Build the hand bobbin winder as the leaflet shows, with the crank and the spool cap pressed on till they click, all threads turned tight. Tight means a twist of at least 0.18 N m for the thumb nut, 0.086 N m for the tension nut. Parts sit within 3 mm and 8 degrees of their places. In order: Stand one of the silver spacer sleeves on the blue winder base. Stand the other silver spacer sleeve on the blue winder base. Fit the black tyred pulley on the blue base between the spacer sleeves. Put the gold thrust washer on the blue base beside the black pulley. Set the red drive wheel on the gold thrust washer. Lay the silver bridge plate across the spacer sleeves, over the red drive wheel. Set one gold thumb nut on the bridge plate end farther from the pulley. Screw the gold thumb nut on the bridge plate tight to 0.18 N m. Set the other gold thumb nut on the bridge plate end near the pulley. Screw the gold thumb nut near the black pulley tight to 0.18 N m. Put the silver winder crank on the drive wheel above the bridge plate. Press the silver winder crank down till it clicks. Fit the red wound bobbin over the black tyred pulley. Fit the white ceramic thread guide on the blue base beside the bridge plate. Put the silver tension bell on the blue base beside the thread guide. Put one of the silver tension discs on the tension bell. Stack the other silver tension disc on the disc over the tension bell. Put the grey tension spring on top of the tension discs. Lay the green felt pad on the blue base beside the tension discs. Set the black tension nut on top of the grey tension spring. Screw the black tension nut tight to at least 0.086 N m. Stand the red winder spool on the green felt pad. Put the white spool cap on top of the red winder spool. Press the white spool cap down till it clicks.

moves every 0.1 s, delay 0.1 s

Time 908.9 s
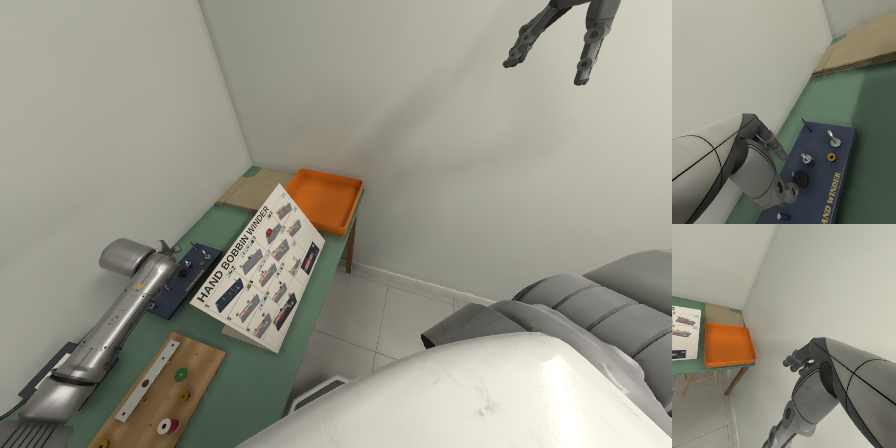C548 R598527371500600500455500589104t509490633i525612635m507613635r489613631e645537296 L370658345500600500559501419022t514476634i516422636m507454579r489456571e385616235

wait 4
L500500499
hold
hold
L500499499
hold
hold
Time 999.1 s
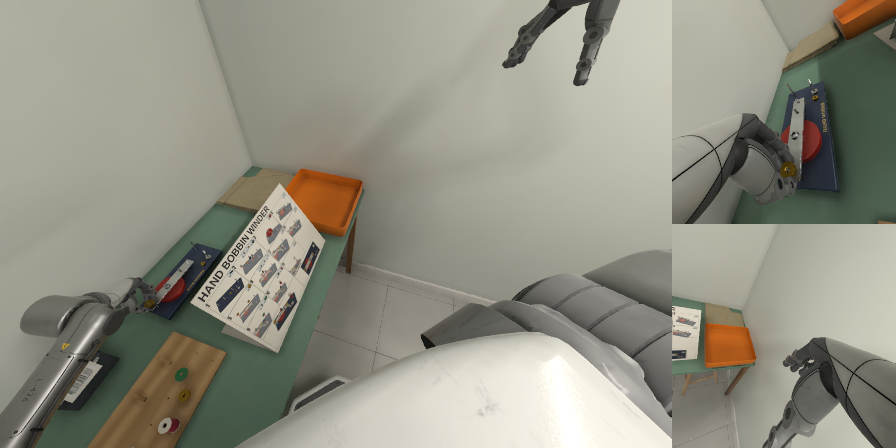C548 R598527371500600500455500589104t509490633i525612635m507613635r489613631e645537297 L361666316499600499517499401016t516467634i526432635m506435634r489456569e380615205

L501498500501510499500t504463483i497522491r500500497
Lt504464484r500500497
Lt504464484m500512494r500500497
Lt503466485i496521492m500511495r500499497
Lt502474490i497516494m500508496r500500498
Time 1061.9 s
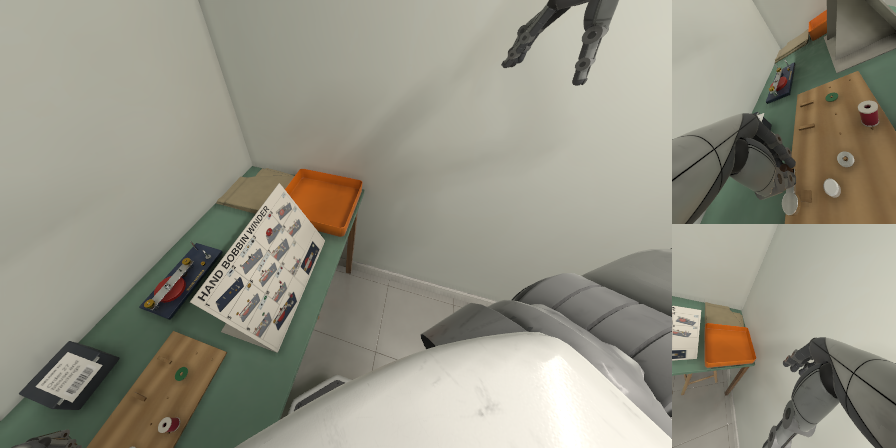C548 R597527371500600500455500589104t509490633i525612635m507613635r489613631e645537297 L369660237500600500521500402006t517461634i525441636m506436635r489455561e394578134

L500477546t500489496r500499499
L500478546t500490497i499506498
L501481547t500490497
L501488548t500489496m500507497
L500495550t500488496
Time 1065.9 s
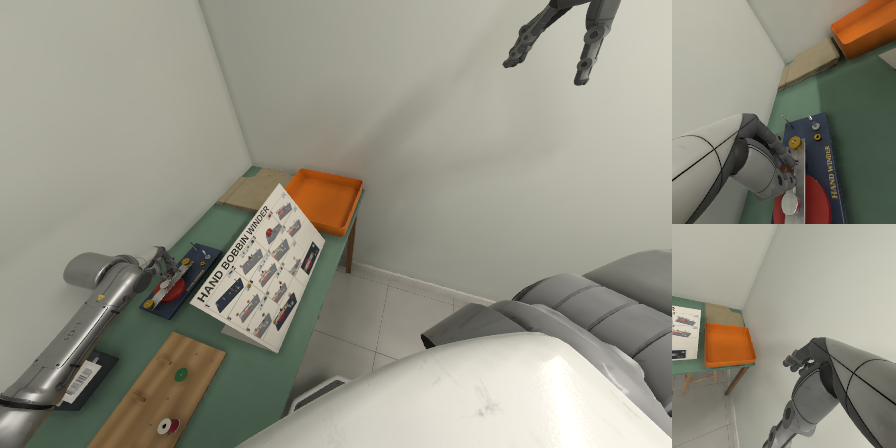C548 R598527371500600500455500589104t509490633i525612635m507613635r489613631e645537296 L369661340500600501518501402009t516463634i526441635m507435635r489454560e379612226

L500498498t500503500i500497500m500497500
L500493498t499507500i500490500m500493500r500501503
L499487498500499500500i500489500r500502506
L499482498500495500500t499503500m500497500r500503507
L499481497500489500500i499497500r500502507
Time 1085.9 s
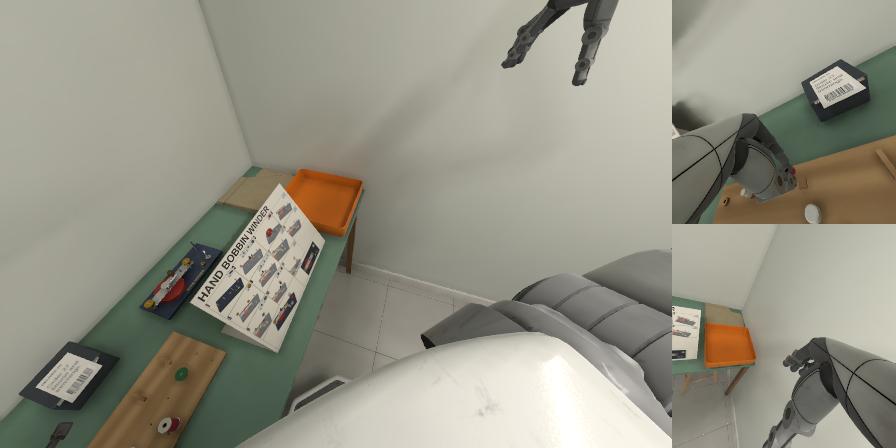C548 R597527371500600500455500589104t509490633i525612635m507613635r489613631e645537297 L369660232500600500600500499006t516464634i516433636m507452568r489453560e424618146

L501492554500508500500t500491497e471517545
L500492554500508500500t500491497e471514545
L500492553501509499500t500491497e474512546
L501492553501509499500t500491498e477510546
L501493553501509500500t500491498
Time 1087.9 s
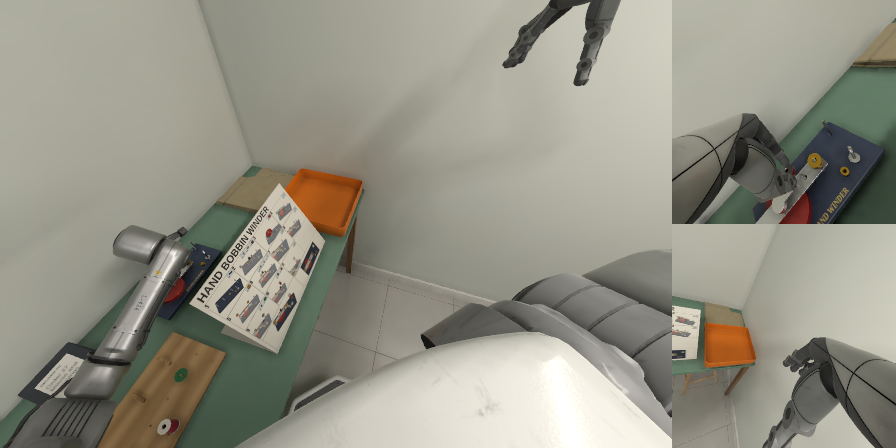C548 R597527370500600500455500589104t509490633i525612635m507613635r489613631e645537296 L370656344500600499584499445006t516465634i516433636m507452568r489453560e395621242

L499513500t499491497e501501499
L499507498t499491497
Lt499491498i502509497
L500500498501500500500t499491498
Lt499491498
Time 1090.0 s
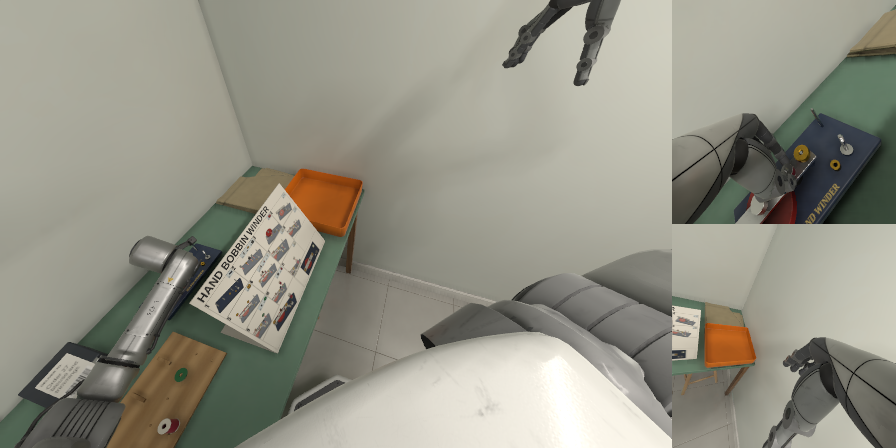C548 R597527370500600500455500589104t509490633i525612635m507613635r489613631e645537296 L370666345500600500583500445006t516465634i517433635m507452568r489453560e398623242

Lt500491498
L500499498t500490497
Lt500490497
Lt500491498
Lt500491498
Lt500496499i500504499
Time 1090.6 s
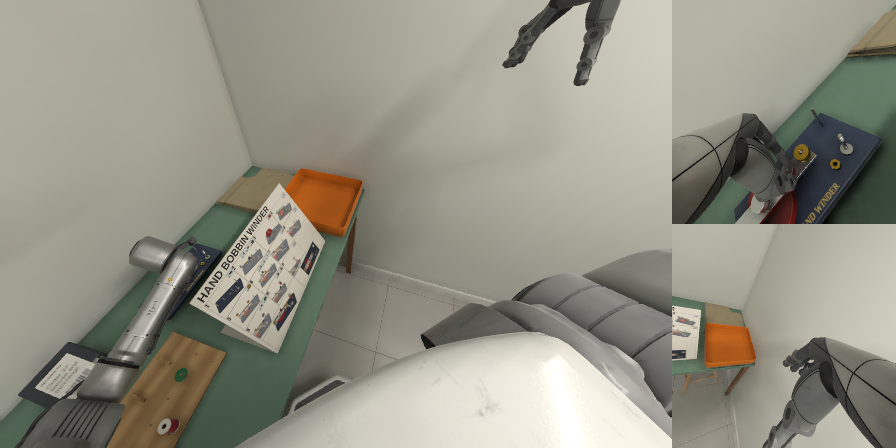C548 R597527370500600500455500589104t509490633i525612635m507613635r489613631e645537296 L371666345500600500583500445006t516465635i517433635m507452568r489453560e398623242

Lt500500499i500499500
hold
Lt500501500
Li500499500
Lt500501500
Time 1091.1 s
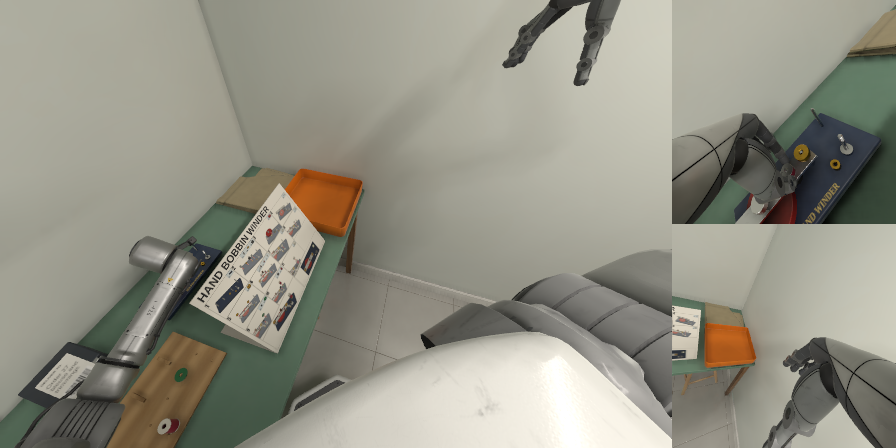C548 R597527370500600500455500589104t509490633i525612635m507613635r489613631e645537296 L371666345500600500583500445009t516467634i517431636m507452568r489453560e398623242

L500497499t499504500i500495500m500500501
L500492499t499505500m500501506r500502505
L499484499i499497500r500503507
L499476499m500500506r500503507
L499474490m500500503r500501506
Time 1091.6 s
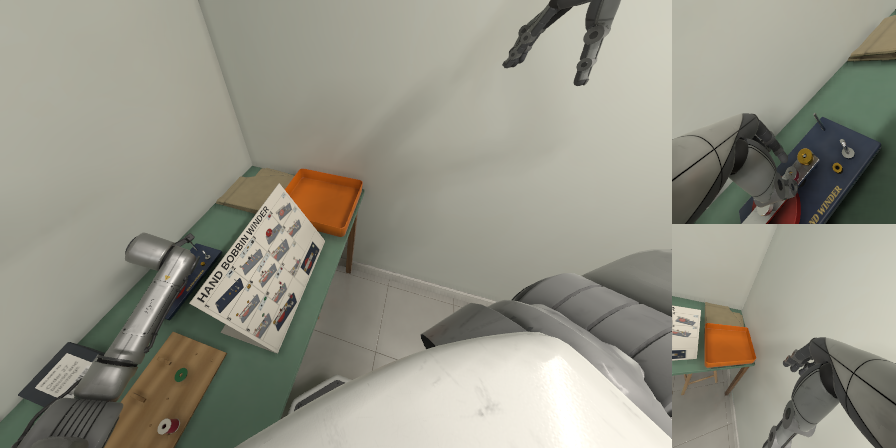C548 R597527370500600500455500589104t509490633i525612635m507613635r489613631e645537296 L371660345500600500583500445016t515471634i517427636m507453574r489456567e397622243

L497478474m500500502e489500482
L496486459500499500500m500500502e489504468
L495494450m500500502r500500501e492507459
L495499446499498499500m500500502e495508455
L495501445499498499500m499500502e497507454
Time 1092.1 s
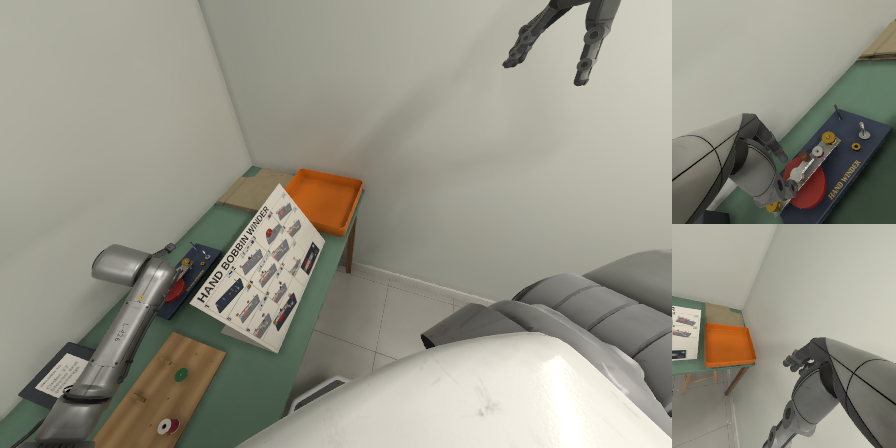C548 R597527370500600500455500589104t509490633i525612635m507613635r489613631e645537296 L369653325500600500584500446016t515472634i516426636m507453577r489457571e392625224

L495501446m499500502e498505452
L495501446499498500500m500500502e499502451
L495501445499497500500m500500502e501499451
L495501445e503497449
L495501445500498499500e504495449
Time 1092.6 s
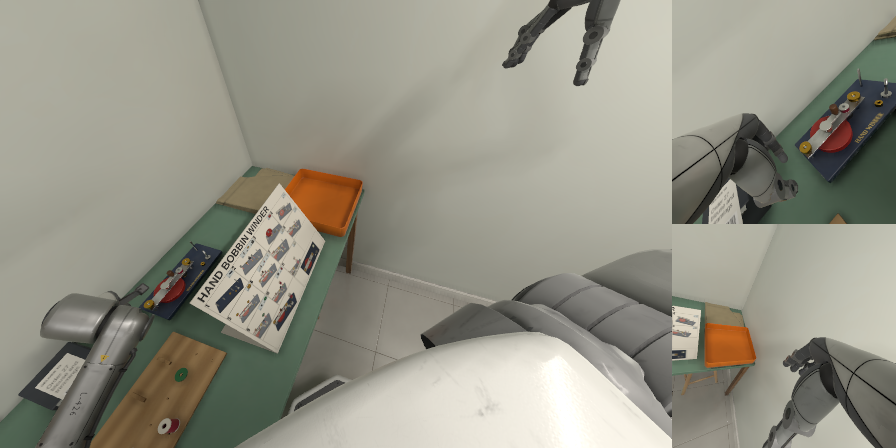C548 R598527371500600500455500589104t509490633i525612635m507613635r489613631e645537296 L367653299500600500586500449016t515472634i516426636m507453580r489457571e392626203

L495501445e506493448
L495501446500498500500e508491448
L495501446499497500500e509488449
L495501446499497500500e511485449
L495501446
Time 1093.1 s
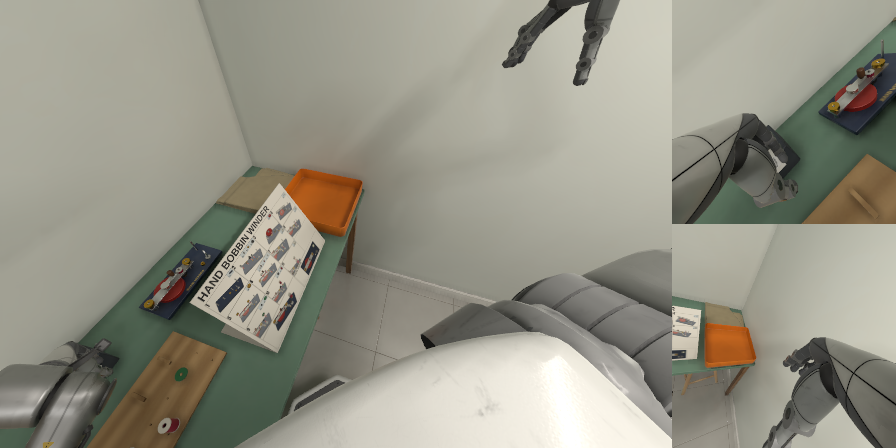C548 R597527371500600500455500589104t509490633i525612635m507613635r489613631e645537297 L365654270500600500588500452016t515472634i516426636m507453580r489457571e397622174

L495502447500498500500
L496504447500498500500
L495505447500498500500
L495506446500497500500e525474455
L496507446
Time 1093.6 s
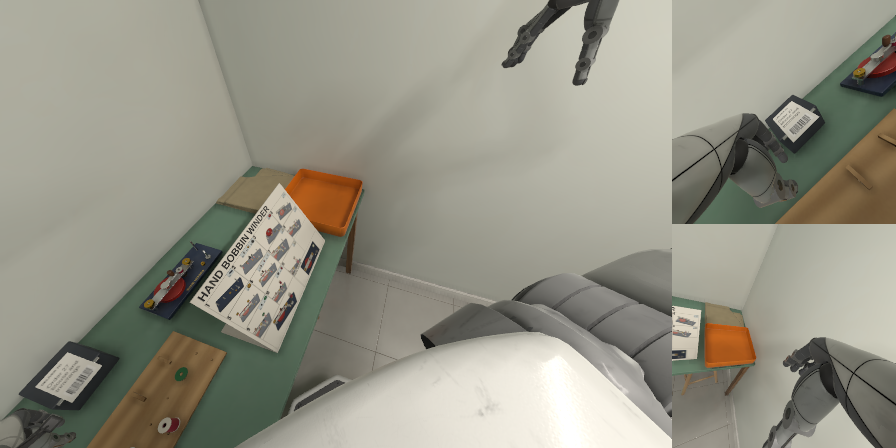C548 R597527371500600500455500589104t509490633i525612635m507613635r489613631e645537297 L362655242500600501589500455016t515472634i516426636m507453580r489457571e407611147

L496507447499498500500
L495507447499498500500
L495507446500498500500
L495507448
L496506450500499501500e526473476
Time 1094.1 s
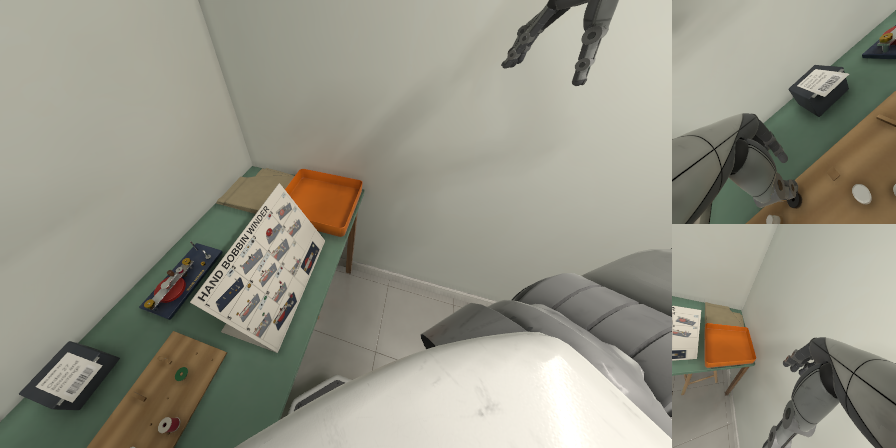C548 R597527371500600500455500589104t509490633i525612635m507613635r489613631e645537297 L360659214501600500591499458016t515472634i516426636m507453580r489457571e423596128

L497507457500498501500e522479483
L497509469
L498511482
L499512492
L499510498
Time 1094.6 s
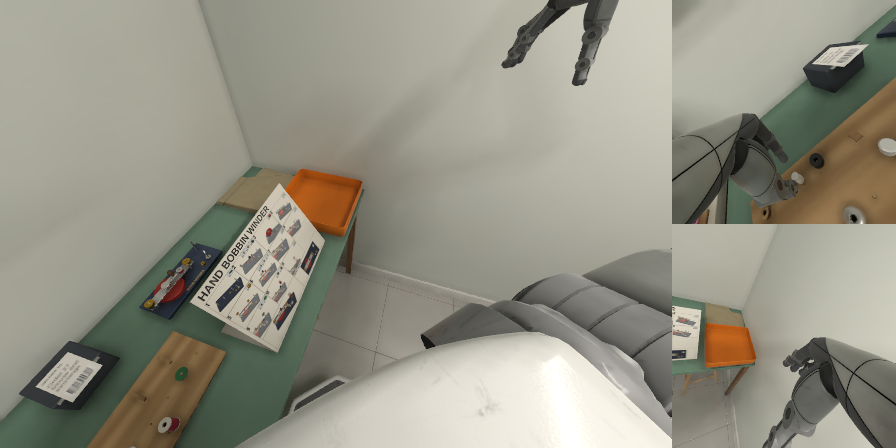C548 R597527371500600500455500589104t509490633i525612635m507613635r489613631e645537297 L359664197500600500592500460016t515472634i516426636m507453580r489457571e433587120

hold
L500501500
hold
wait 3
L499500501
hold
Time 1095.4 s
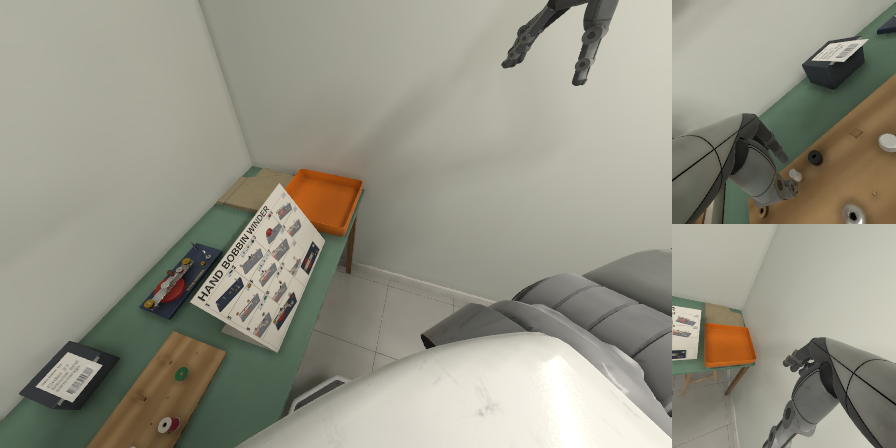C548 R597527371500600500455500589104t509490633i525612635m507613635r489613631e645537297 L359666197500600500592500460016t515472634i516426636m507453580r489457571e434589120

hold
hold
L500506499t500498500i500502500
L500513499t501493499i501507499m500500499r500500499
L500516500t500499500i500502500m500500501r500500501
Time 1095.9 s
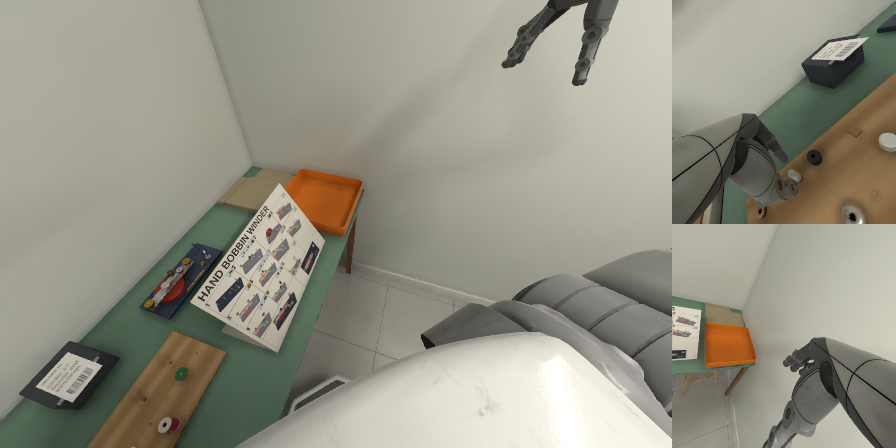C548 R597527371500600500455500589104t509490633i525612635m507613635r489613631e645537297 L359667197500600500592500460014t515471634i516427636m507453580r489457571e434590121

L500517500m500500501
L500514500r500500501
L499510499t500501500
hold
L500501499
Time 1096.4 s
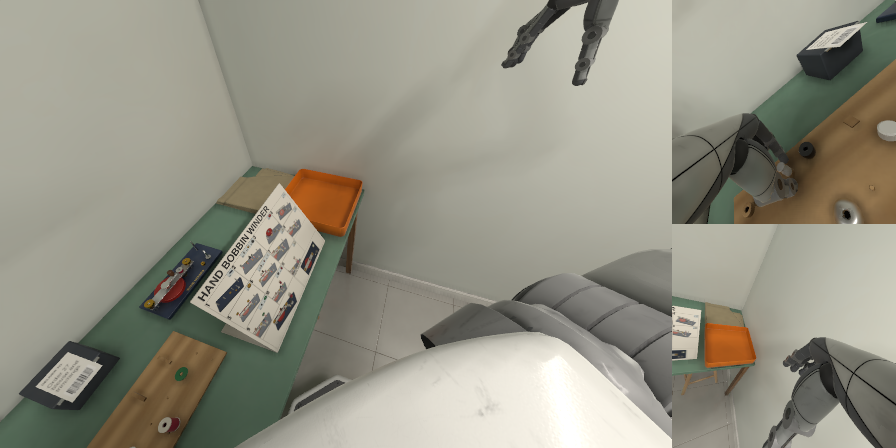C548 R597527371500600500455500589104t509490633i525612635m507613635r489613631e645537297 L359675197500600500592500460013t515470634i517429636m507453580r489457572e436595123

L500500500
hold
Lt500498500i499502500
Lt501495500i500505500
Li500506500
Lt501495500i501506500
Lt501496500i501506500
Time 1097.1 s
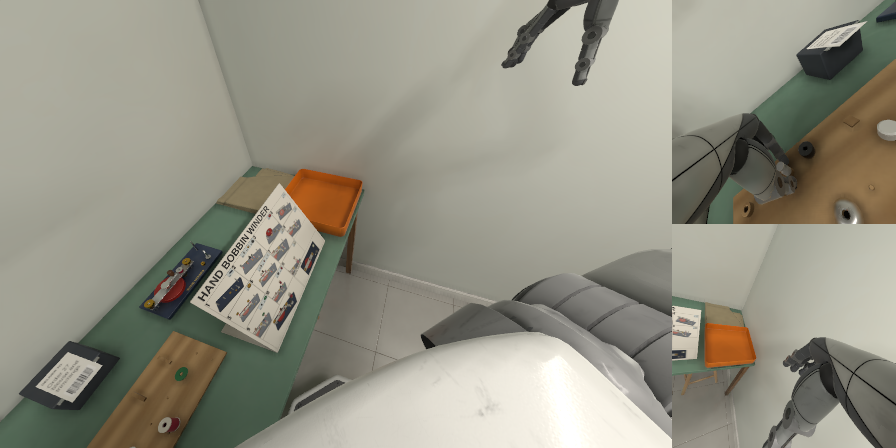C548 R597527371500600500455500589104t509490633i525612635m507613635r489613631e645537297 L359675197500600500592500460007t516466634i517433636m507453580r489457572e436595124

Lt501496500i501506500
Lt501496500i500501499
Lt500498499i500505498r500500499
Lt500494498i501509497m500500498r500500498
Lt501490496i502513496m500500496r500500497
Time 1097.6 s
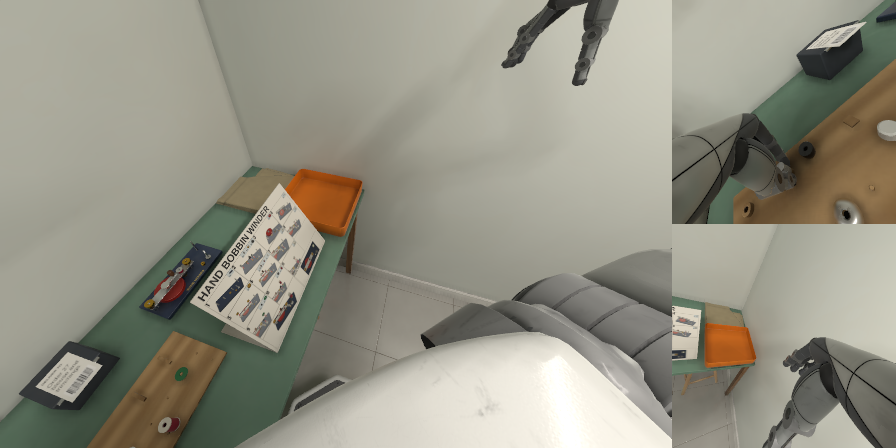C548 R597527371500600500455500589104t509490633i525612635m507613635r489613631e645537297 L359675197500600500592500460002t516463635i517436636m507453581r489457572e436595123

Lt501489497i502513496r500500497
Lt501490497m500500497r500500497
Lt500490497m500500497r500500497
L500499499t500490497m500500497r500500497
L500495499t500490497m500500497r500500497
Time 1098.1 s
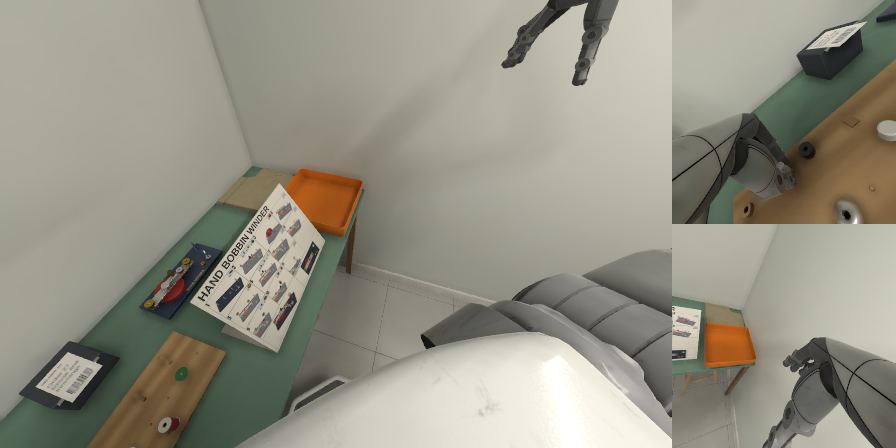C548 R597527371500600500455500589104t509490633i525612635m507613635r489613631e645537297 L359675197500600500592500460000t517462634i517438636m507453576r489457567e436595123

L500490500t500490497m500500497r500499497
L501485506t500490497m500500497r500499497
L502482515500501499500t501489497m500500497r500499497
L504486530500502499500t501489496i502511496m500500497r500499498
L506491545500503500500t501489496m500500497e479517515
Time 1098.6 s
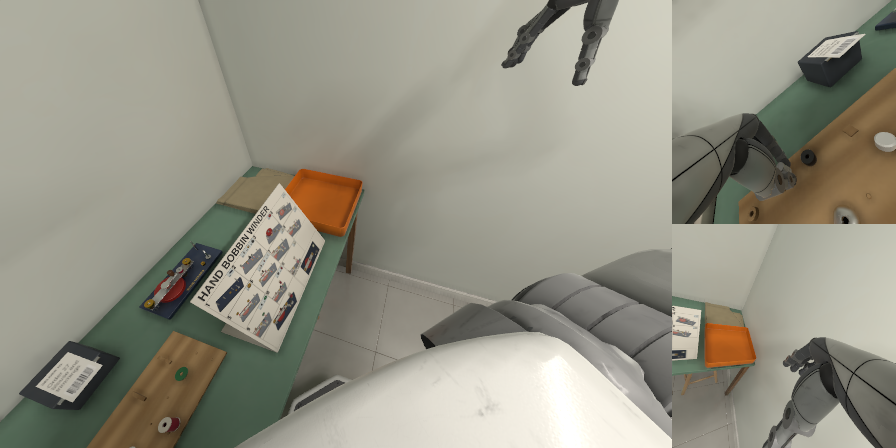C548 R597527371500600500455500589104t509490633i525612635m507613635r489613631e645537297 L359669200500600500591500459001t516462634i517438636m507453571r489456562e433593123

L507494552500504500500t501489496m500499498r500498499
L508494553500505500500t501489497m500499498
L508494553500505500500t501489497
L508493552500505500500t501489497
L508493552500505499500t501489496
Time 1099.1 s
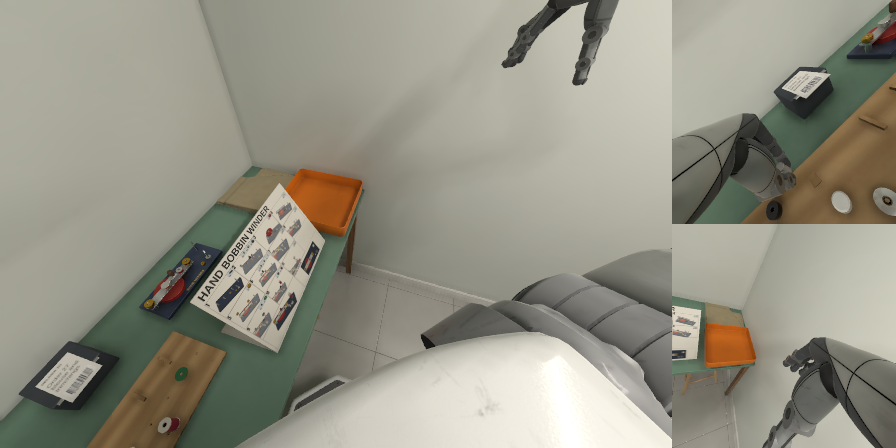C548 R597527371500600500455500589104t509490633i525612635m507613635r489613631e645537297 L363665227500600500588500453001t516463634i517439635m507451568r489453560e421605134

L508494552501505499500t501489496e472520536
L508494552501506500500t501489497
L508493552500506500500t501489497
L508493552500506499500t501489497
L509493552501506499500t501489497
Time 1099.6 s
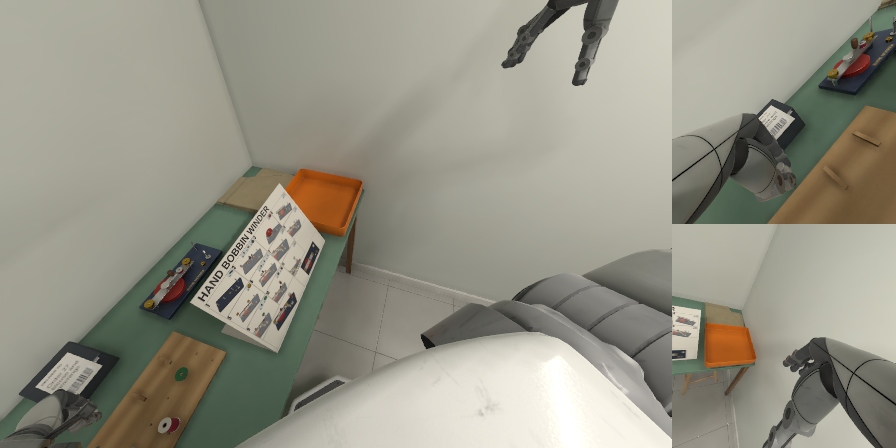C548 R597527371500600500455500589104t509490633i525612635m507613635r489613631e645537297 L368661258500600500583500444001t516463634i517439635m507451568r489453560e405619160

L509493551501506500500t501489497
L508493551500506500500t501489497
L508493551500506500500t501489496e483509550
L508493552501506500500t501489496e485507550
L508493552501506500500t501489496
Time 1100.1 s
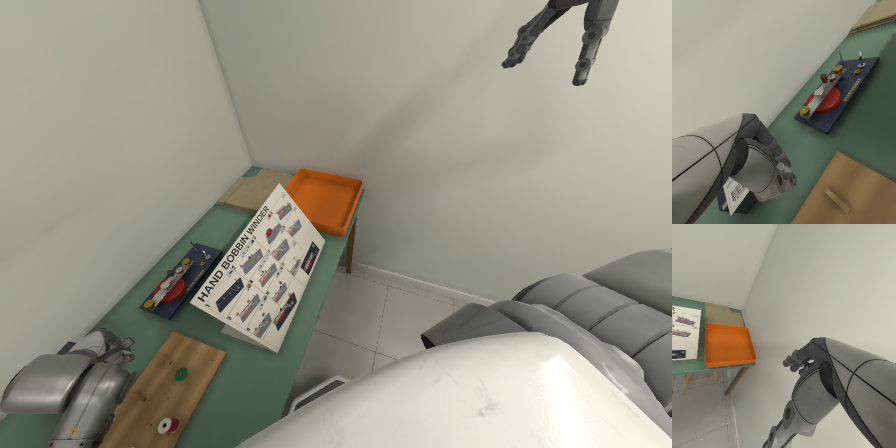C548 R597527371500600500455500589104t509490633i525612635m507613635r489613631e645537297 L372658284500600499577500436001t516463634i517439635m507451568r489453560e398625181

L508493551501506499500t501489497
L508493551501506499500t501489497
L508493551501505500500t501489497
L508493551501505500500t501489497
L508493551501505500500t501489497
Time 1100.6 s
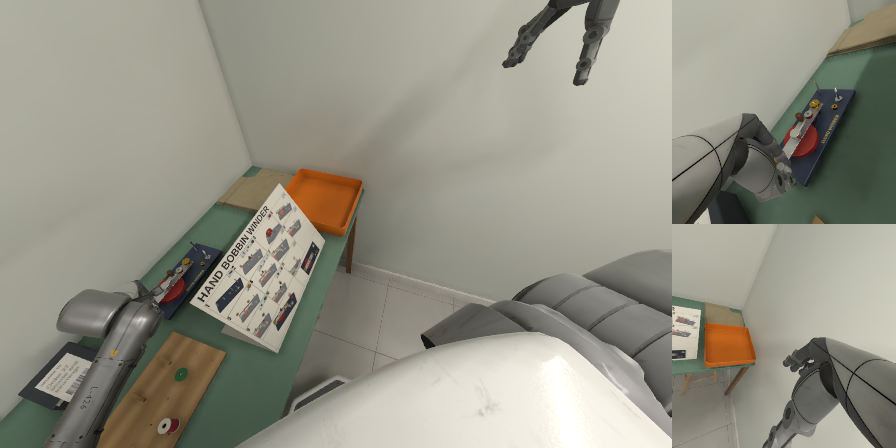C548 R597527371500600500455500589104t509490633i525612635m507613635r489613631e645537296 L377655315500600500569500427001t516463634i517439635m507451568r489453560e393627213

L508493551501505500500t501489497e498492549
L508495551501505500500t501488497e500490548
L508500551501504500500t501488497e505490547
L508506549501504500500t501489496
L507514543501504500500t501489496
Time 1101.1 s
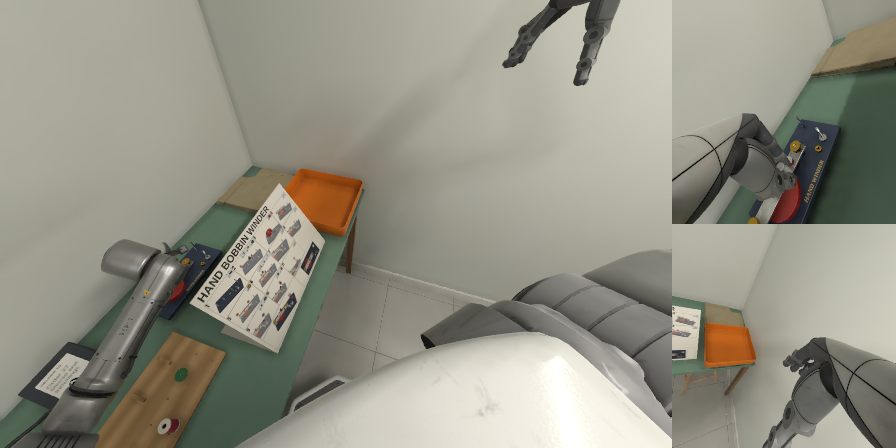C548 R597527371500600500455500589104t509490633i525612635m507613635r489613631e645537296 L381653340501600499563499422001t516462634i517438635m507451568r489453560e393623234

L506522535t501489496
L503525520t501489497
L500525505t501489497
L499520498t501489497
L499514497t501489497
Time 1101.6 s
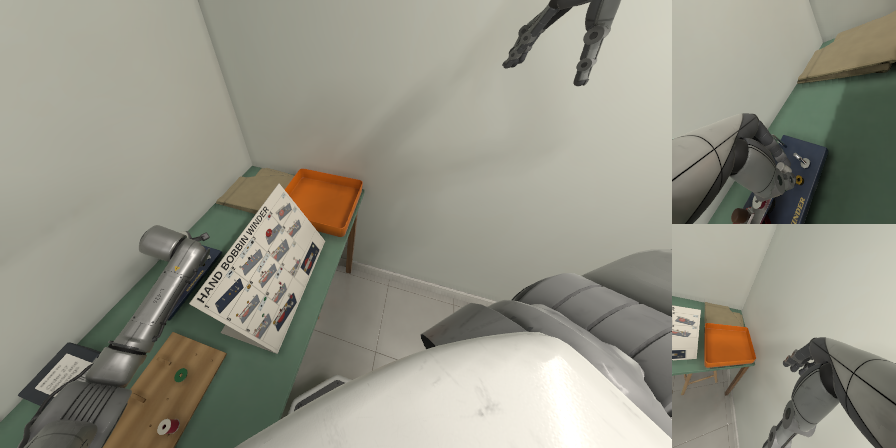C548 R597527370500600500455500589104t509490633i525612635m507613635r489613631e645537296 L383664356501600499560499420001t516462634i517439635m507451568r489453560e399621247

L500507498501501500500t501489496
Lt501489496
Lt501489496
Lt501489497
Lt501489497
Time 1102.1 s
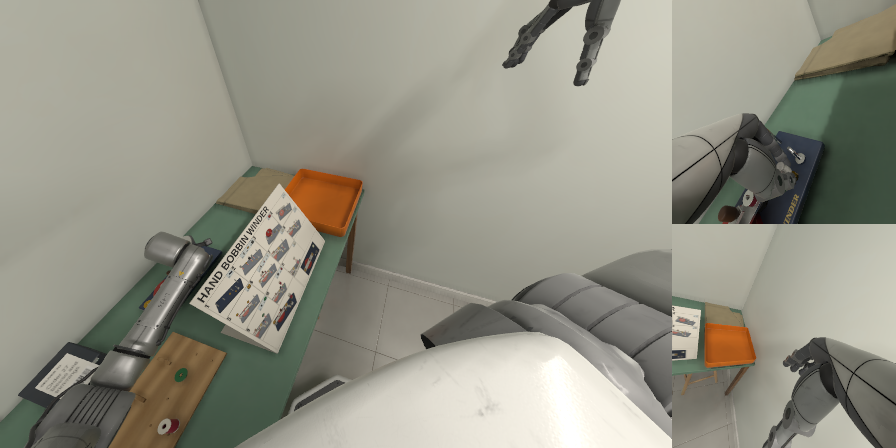C548 R597527370500600500455500589104t509490633i525612635m507613635r489613631e645537296 L383668356501600500559500419001t516462634i517438635m507451568r489453560e400623247

Lt501489497
L499499498t501489497
Lt501489497
L500499498t501489497
Lt501489497
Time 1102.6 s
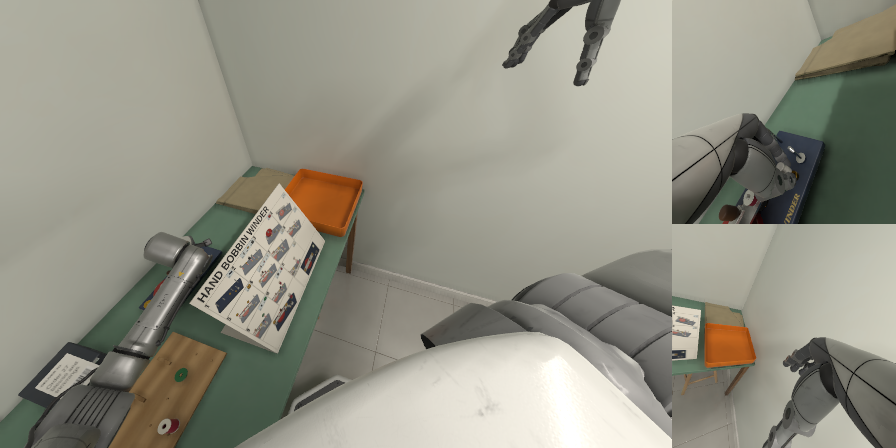C548 R597527370500600500455500589104t509490633i525612635m507613635r489613631e645537296 L383668356501600500559500419001t516462634i517439635m507451568r489453560e400623246

Lt501489496
Lt501489496
L499500499t501489496
L499502499t501489497
L500503499t501489497
L500505499
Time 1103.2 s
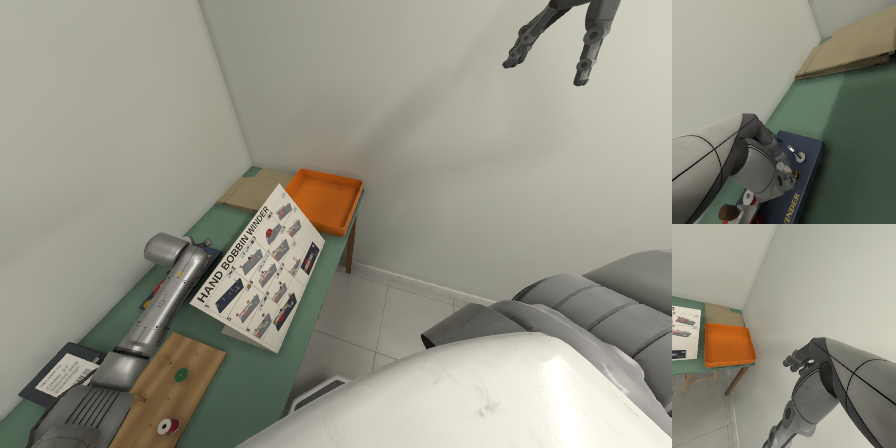C548 R597527370500600500455500589104t509490633i525612635m507613635r489613631e645537296 L383668356501600500559500419001t516462634i517439635m507451568r489453560e400623246

L500505498t501489497
L500504498t501489497
L500503499t501489497
L500504499t501489497
Lt501489497
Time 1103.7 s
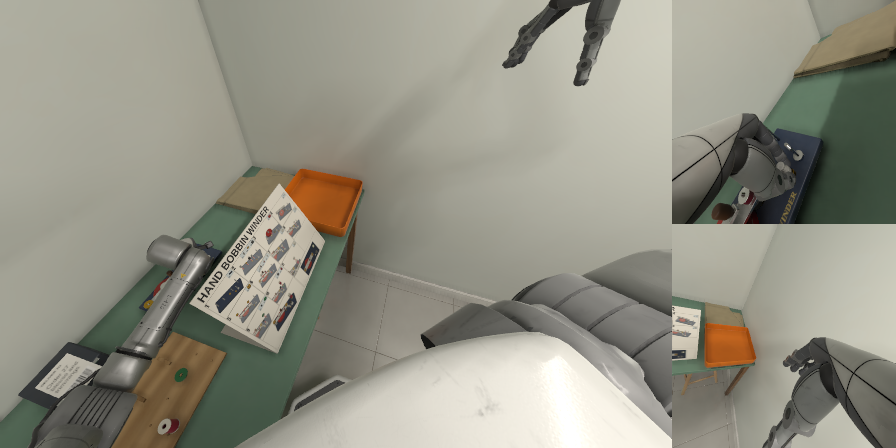C548 R597527370500600500455500589104t509490633i525612635m507613635r489613631e645537296 L383671356501600500559500419001t517462634i517438636m507451568r489453560e401623246

Lt501489496
Lt501489496
Lt501489496
Lt501490497
Lt500495498i501506498
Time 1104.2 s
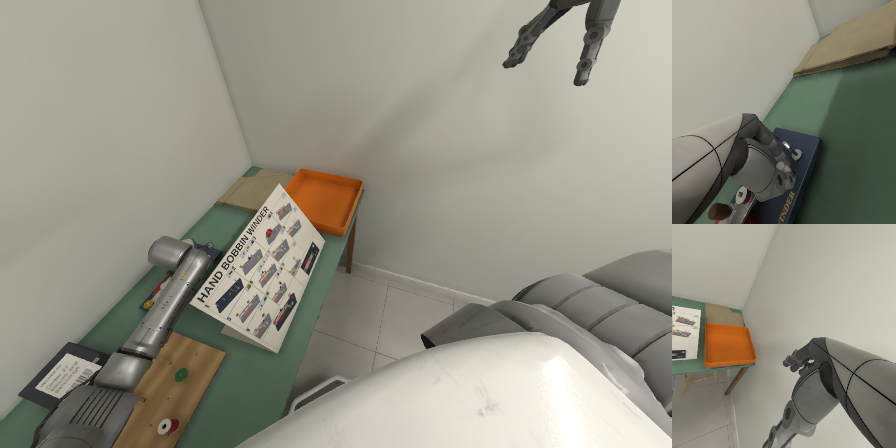C548 R597527370500600500455500589104t509490633i525612635m507613635r489613631e645537296 L383672356501600500559500419001t517462634i517438636m507451568r489453560e401623246

Lt500500501i500501500
Lt500501500i500499500
hold
Lt500500499i500499499
Lt500501500i500499500
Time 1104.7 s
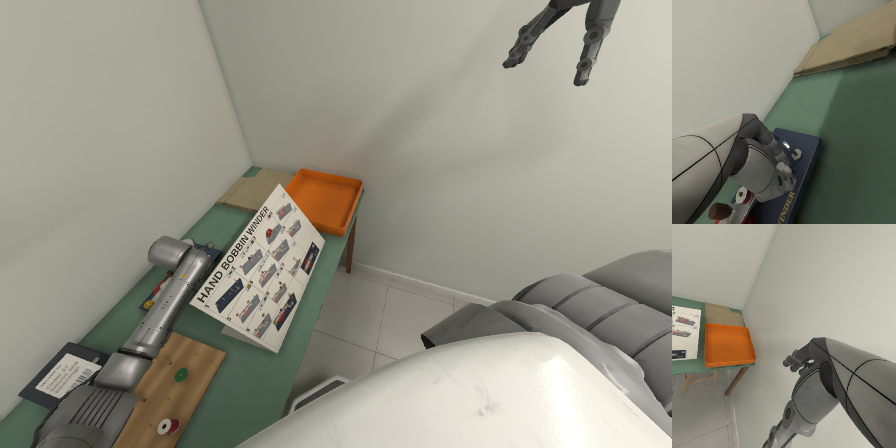C548 R597527370500600500455500589104t509490633i525612635m507613635r489613631e645537296 L383672356501600500559500419004t516464634i517436636m507451568r489453560e401623246

Lt499505500i499495500m500500501
Li499494500m500500502r500502505
L499496499i499496500m500501508r500503507
L499491499m500501505r500503507
L500482499m500501508r500501506
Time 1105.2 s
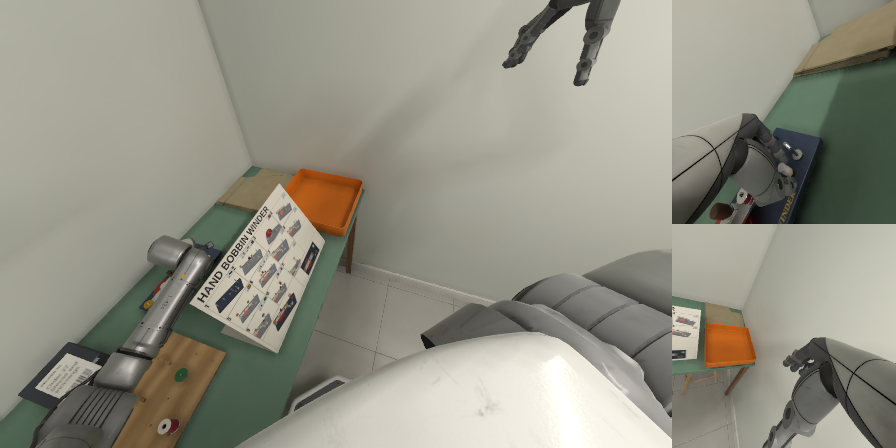C548 R597527370500600500455500589104t509490633i525612635m507613635r489613631e645537296 L383671356501600500559500419011t515468634i516430636m507453573r489456566e401623246

L500473499m500500506e491494502
L500467498e489492504
L499464498r500500501e491491505
L499470499m499500501e494492506
L500484499
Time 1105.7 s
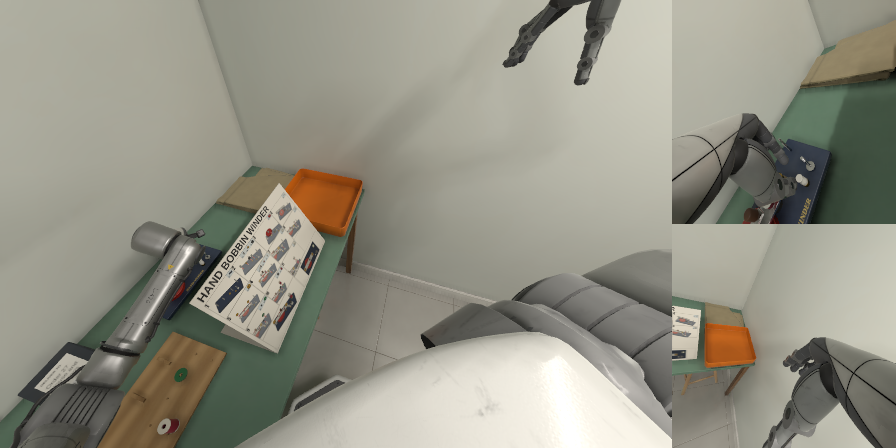C548 R597527370500600500455500589104t509490633i525612635m507613635r489613631e645537296 L383655356500600501559500419011t515468634i516430636m507453579r489457571e397620247

hold
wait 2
Lt500501501i500498500
Lt498510502i499488502
Lt496524503i499473502
Lt495533500i500465499
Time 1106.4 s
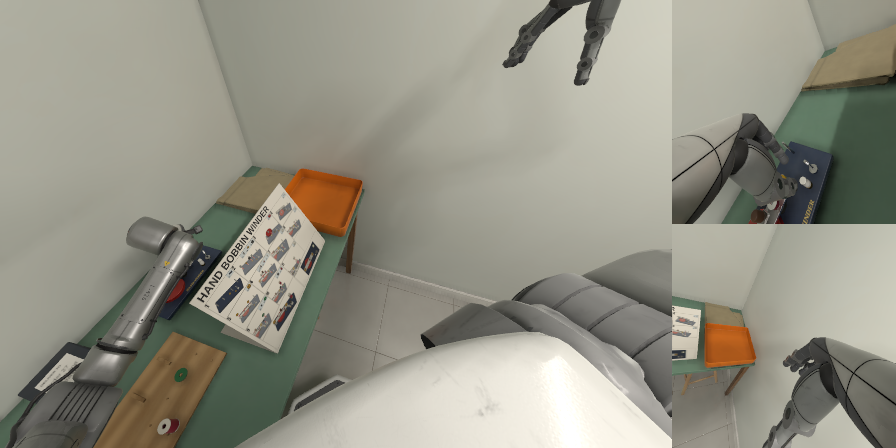C548 R597527370500600500455500589104t509490633i525612635m507613635r489613631e645537296 L383653356501600500559500419015t515471635i516427636m506453580r489457571e396619248

Lt495531496i500471496
Lt497519496
hold
Li501498500
hold
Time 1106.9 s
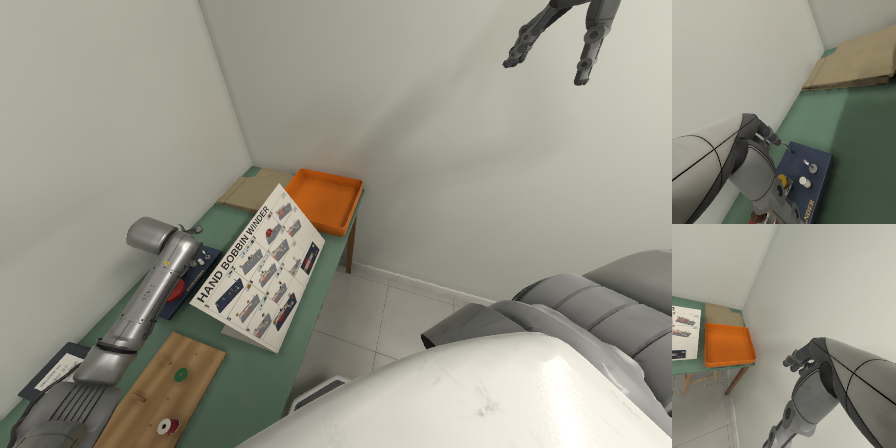C548 R597527370500600500455500589104t509490633i525612635m507613635r489613631e645537296 L383653356501600500559500419074t509510633i516388634m506453580r489457571e396619248

hold
hold
L499497488t501494501i500503501
L499495475t501491501i499506501
L498496461t502489500i500509500
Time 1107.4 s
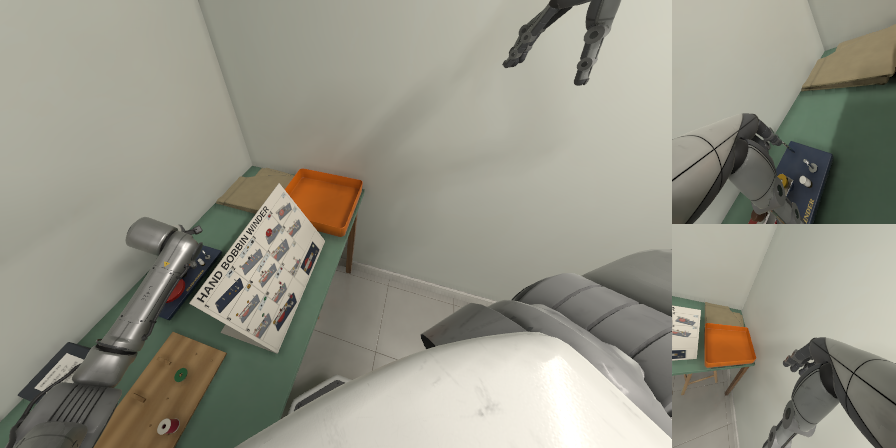C548 R597527370500600500455500589104t509490633i525612635m507613635r489613631e645537296 L383653354501600500559500419071t509509633i517390635m506453580r489457571e395620246

L498498451501500499500t502490500i500510500
L497500446t502490498i500510499
L497500445500500499500t502490495i500510496e492506451
L498500445t503490492i500510492e493503450
L498499445500500499500t503490490i500509490e496501449
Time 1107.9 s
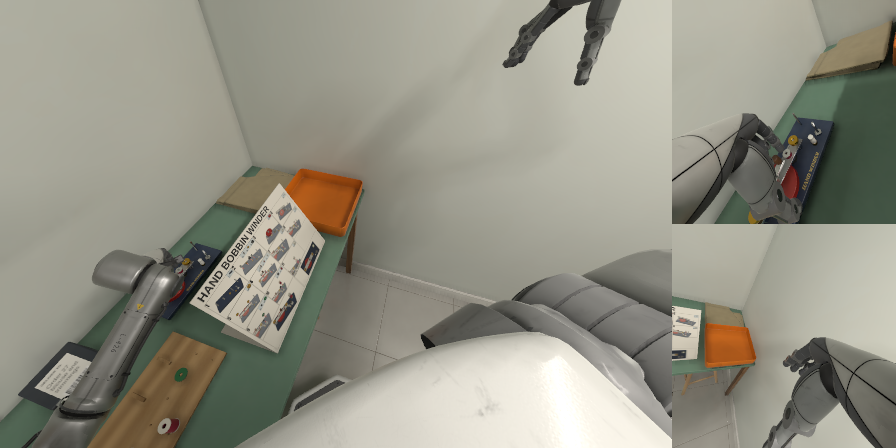C548 R597527370500600500455500589104t509490633i525612635m507613635r489613631e645537296 L383652330501600502559501419045t512491632i516407634m506453580r489457571e392625223

L498499446500500498500t502490493i500509492
L498500445t501493498i500502499
L498500445500500499500t500495502i501506500m500500499r500500499
L497499445500500499500t499505503i500500499m501500500r500500501
L497500445500500499500t500503499i500502498r500500501
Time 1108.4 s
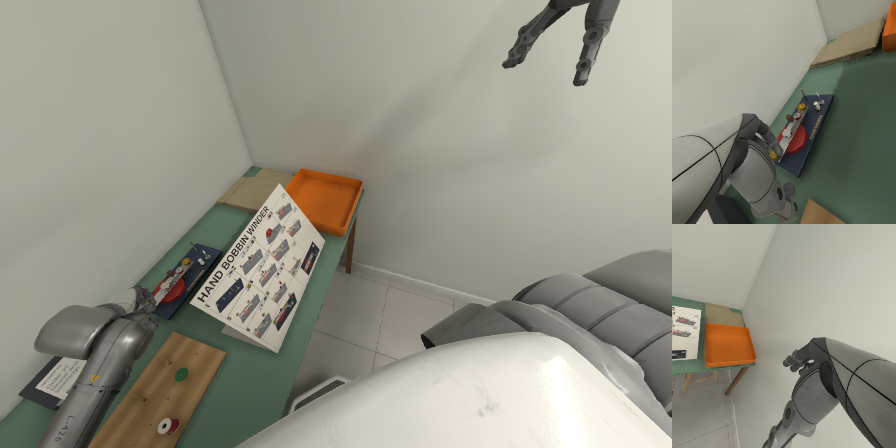C548 R598527371500600500455500589104t509490633i525612635m507613635r489613631e645537296 L382652301503600503559501419026t515478624i517418626m506453580r489457571e392625193

L498501445500500499500t500500497i499501499m500500501
L498503446500500499500i500503500
L498506447500500499500t500496499e512478444
L498509446500500498500
L498510446t501491499i502510497m500500498r500500498
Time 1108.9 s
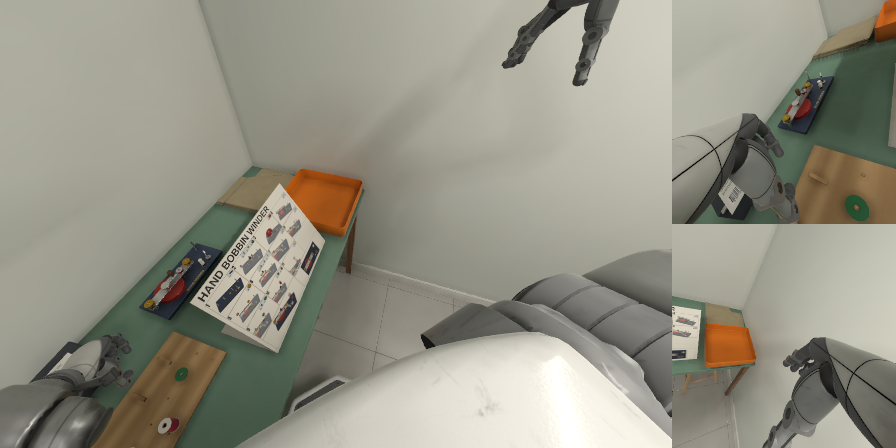C548 R597527371500600500455500589104t509490633i525612635m507613635r489613631e645537297 L381653273504600504559501419025t515479622i517422624m506453580r489457572e398616163

L498511447501500499500t500500501i500500499m501500500r500500499
L498511447t500501500i500498500m500500501
L498511447m500500501r500500501
L498511447500500499500
L498512447
